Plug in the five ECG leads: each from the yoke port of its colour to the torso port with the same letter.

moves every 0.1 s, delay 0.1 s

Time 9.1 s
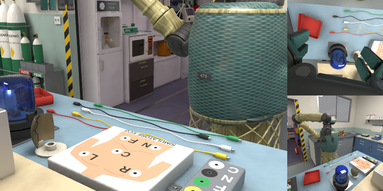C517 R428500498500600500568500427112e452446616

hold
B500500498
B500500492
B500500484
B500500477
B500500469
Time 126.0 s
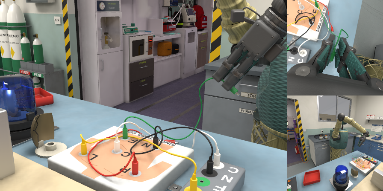C517 R545535408444574536553499585011e545433487

R484495457510494518500e536511450
R484500458509494518500e535516450
R485505459509494518500e534520451
R485510462509494518500e535522451
R486516464509494518500e540524451
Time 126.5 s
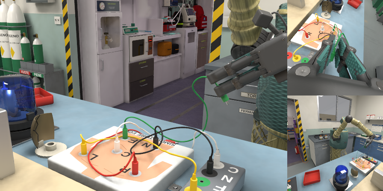C517 R538535388423549541546499589011e562442462

R488521467508494519500e539529453
R490526470508494519500e532535456
R490531474508494518500e526540458
R492537480507494518500e524542460
R495540485507494517500e521544464
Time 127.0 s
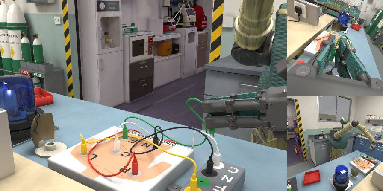C517 R531550372408512537538500593011e578461439

R497537491505496512500e514537473
R498531496502497507500e506528482
R499517499
hold
hold
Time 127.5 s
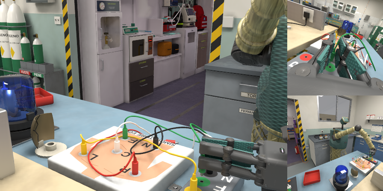C517 R530563369406499533533500594011e582473430

hold
hold
hold
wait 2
R501504502
R502508504501500500500
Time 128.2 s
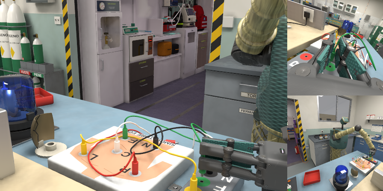C517 R530563369406499533533500594011e582473430

R502509503
R501507501
R500505500
R500505500
R500507500
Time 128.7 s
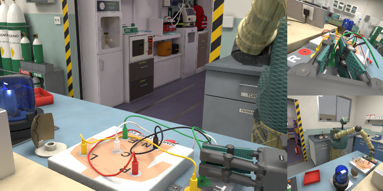C517 R531566370406499533533500594011e582475429

R500510500
R500511501
R500512501
R500510500
Re494505499
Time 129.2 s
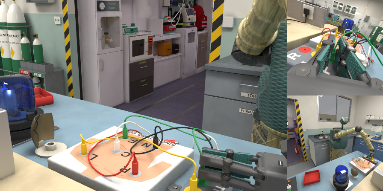C517 R531568370406497533533500594011e583478428

hold
hold
R500504500500500499500e494501501
R500499500500500500500e491500502
R500498500
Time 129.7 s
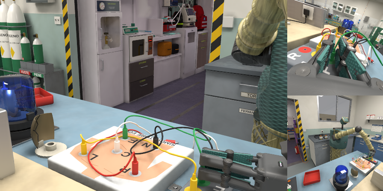C517 R531568370406497533533500594011e580478428

hold
R501498500
hold
R501498500500500501511
hold
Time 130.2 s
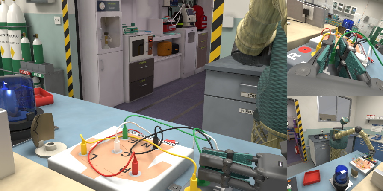C517 R531568370406497533533500594019e580478428

hold
hold
R500499500500500499500
R505491500498500494500
R511481500496500488500
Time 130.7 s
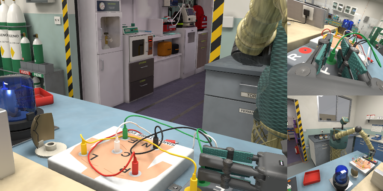C517 R532567370406500533533500594022e580475429

R515475503495500484500e486465524
R515475507494500483500e481463528
R514476511494499483500e478463532
R514477516494499483500
R513479522494499482500
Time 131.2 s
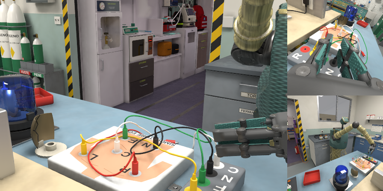C517 R540554374410531530532500595022e570456445

R511481526494500482500
R509484530494500482500e466471544
R508487533494500482500e462475547
R506489536495499482500e460479550
R504491538495499482500e459484553
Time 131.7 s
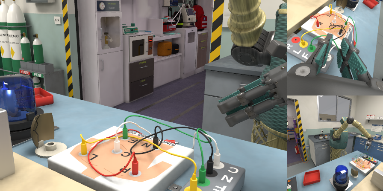C517 R544545390425561523530500595022e553441469

R502494539495500482500e456489555
R498497540495500482500e454494556
R494501539495499482500e452501557
R491504538495499482500
R488509536495500481500
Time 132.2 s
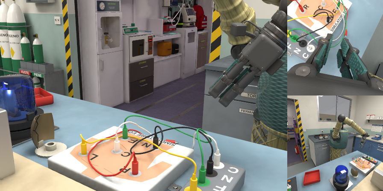C517 R543544411448584515527500596022e529438499

R485513534495500481500
R481519531496499482500e450530554
R480524527496498482500e451537551
R479531522496499482500e454542546
R479536519495499483500
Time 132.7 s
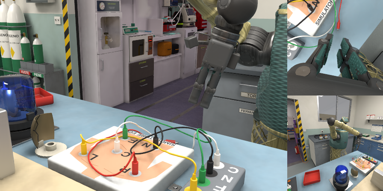C517 R532557427482598505525500597022e504455527

R483541515496499484500
R488542510497499486500e472541522
R493537505498499491500e481531510
R497528502499499496500e489519502
R500514500e495508499
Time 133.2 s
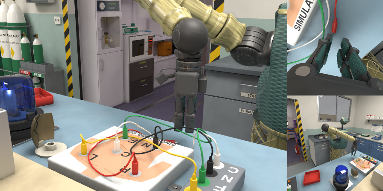C517 R527575431500600501523499597022e491473537

R501504500e498502501
R501500500e500499501
Re500499501
R501500499500500500500
hold
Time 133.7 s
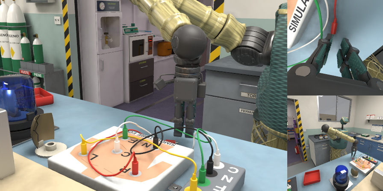C517 R527576431500600501523499597022e491473536

R500501499500499500497
R498507496499493500500
R495513493499488499500
R491515495500491499500
R488513499
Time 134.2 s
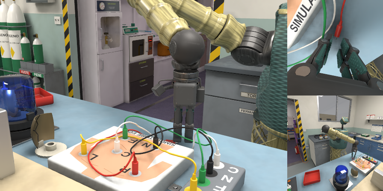C517 R524582429501600500511500599019e489476534

R484508502
R480503503
R478501503
R479501503e496508510
R483502502e496507508
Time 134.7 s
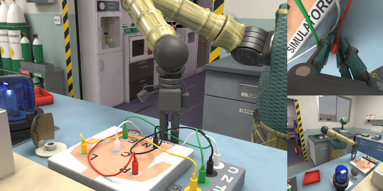C517 R515583430501600500511500599019e487480539

R488503501e498505504
R494503501
hold
hold
R500502500500500500481
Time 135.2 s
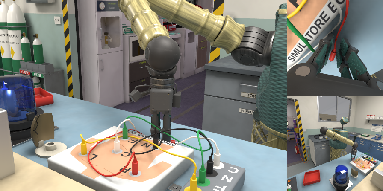C517 R511583431500600499511501599019e487481540

hold
hold
R501502501
hold
hold
R498486502501500500500
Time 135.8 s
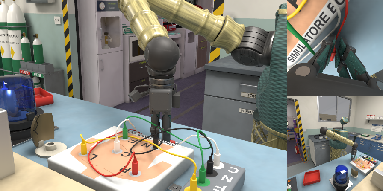C517 R511583431501600499511501599011e487481541

R496469504
R495453505501500504500e508483515
R495446504501501508500e511477511
R495443500502502512500e516469504
R495443496503502514500e520465496
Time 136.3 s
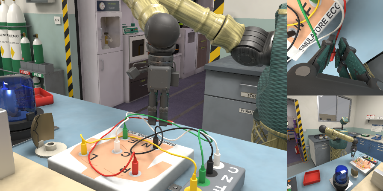C517 R508563433494600500512501599011e491471546

R495443492503502515500e523462489
R496444486503503517500e526460482
R497448479503503518500
R498453472504503519500
R500460465504503520500e536462453
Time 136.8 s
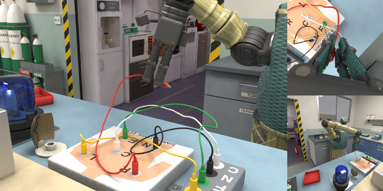C517 R506534426465594506517500599011e506451535

R501468461504503520500e536469447
R502477457504502520500e537475442
R503484457503502519500e536482443
R503492472502501512500
R502497490
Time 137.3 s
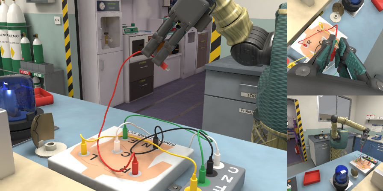C517 R507521404436575515522499598011e524439509

R500499500
hold
hold
hold
R500500501
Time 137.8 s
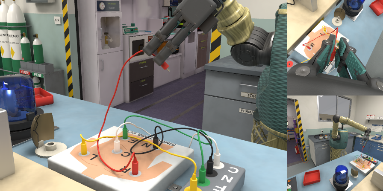C517 R507520403435575514521500598011e524439508

R499500502
hold
hold
hold
R502500479502502508500
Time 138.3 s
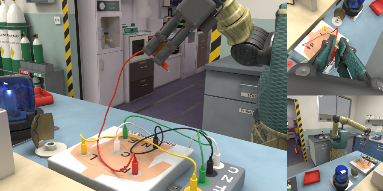C517 R507520404435575514521500598011e524439509

R505501458504503516500e533498440
R509507445505503520500e541505427
R510512446505502520500e542512427
R509518452505502520500e541520427
R509524453505502520500e540527429
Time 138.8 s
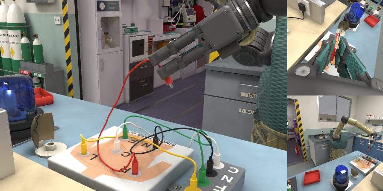C517 R510525380417550524527500596011e543443474

R511531453505502520500e540535431
R513536456506502520500e539543434
R513540463506502519500e536549438
R513545468506501519500e534553445
R513547475506501518500e530555452
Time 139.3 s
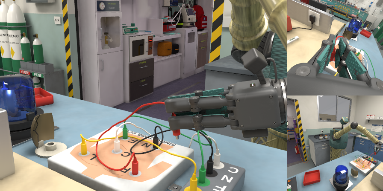C517 R516544359407516532532500595011e562467440

R512546482505501516500e525554460
R509539489503501510500e515542473
R506530494e506528485
R503516498
hold
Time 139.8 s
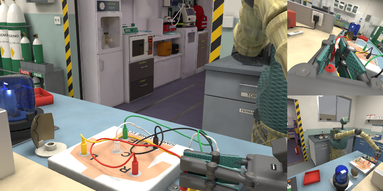C517 R520562353406500534534500594011e570486427

R500500501
hold
hold
hold
R501504502
R501508504
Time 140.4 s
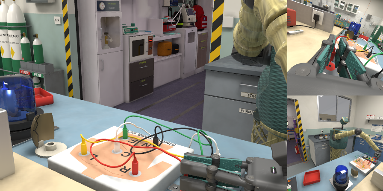C517 R520563354406501533533500594011e569486427

R501508503
R501506501
R501506500
R500506500
R500507500
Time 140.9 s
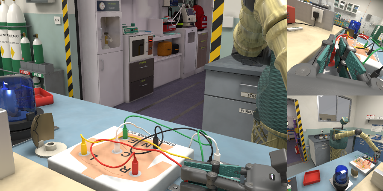C517 R520566354406500533533500594011e570488426

R500509500
R500511500
R500513500e496508498
R500512500e495507499
hold
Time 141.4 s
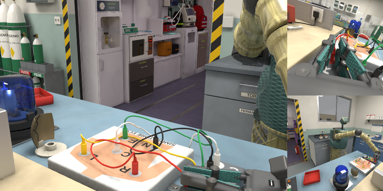C517 R520568354406499534533501594011e569490425

hold
hold
R500503500500500499500
R500499500500500500500
R500498501
hold
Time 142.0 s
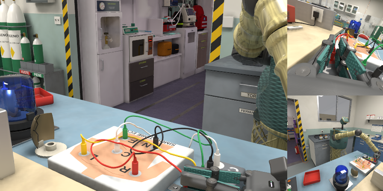C517 R520568354406499534533501594011e570490426

hold
R500498500500500500511
hold
hold
hold
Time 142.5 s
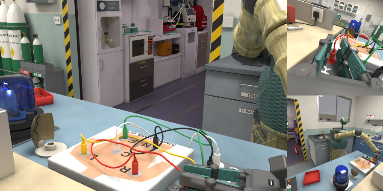C517 R520568354406499533533501594023e570489426

R504497499500500499500
R512490497499500495500
R520482494498500491500e500483507
R525475491496500488500e499478510
R526472490495500486527e499475512
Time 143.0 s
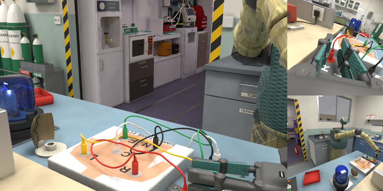C517 R526563352406508533533500594023e570483429

R526470490495500485500e498475513
R522471492495500485500e495476514
R517471494494501485500e492477515
R512473496495501486500e489481515
R507476498496500487500
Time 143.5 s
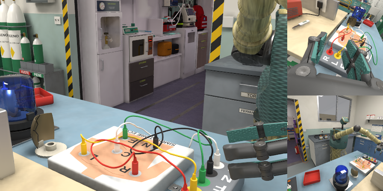C517 R538547348412537531534500594050e567470436

R503483499497500491500
hold
R500499499
R500500499500500500500
hold
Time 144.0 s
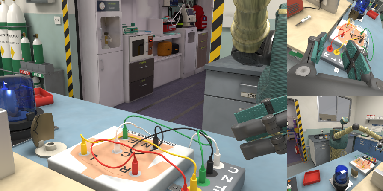C517 R539542347417547530534500594050e565467439

hold
hold
R501501500
hold
R500500501
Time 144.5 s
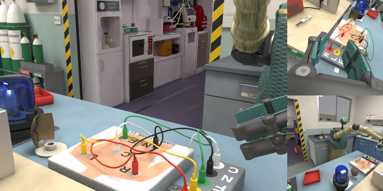C517 R539542348417547530534500594050e565467439

hold
hold
hold
hold
hold
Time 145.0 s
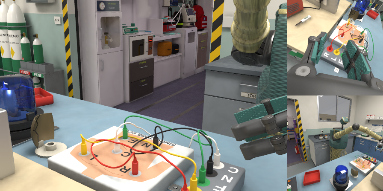C517 R539542348417547530534500594050e565467439

hold
hold
hold
hold
hold
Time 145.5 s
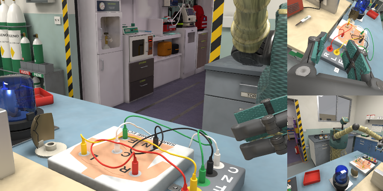C517 R539542348417547530534500594050e565467439

done
